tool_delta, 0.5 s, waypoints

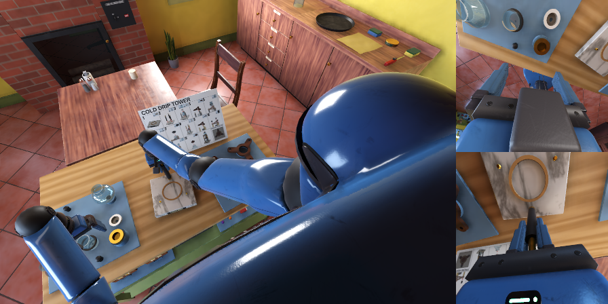R -302 825 457, 0 100 -1, -92 -1 -40, 21. L -490 742 135, 0 100 0, 77 0 64, 94. Base. Head -40 56. Camera 964, 0 83 55, 100 0 0

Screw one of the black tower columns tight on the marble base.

R499499499499502626479 L500501500 B500500500
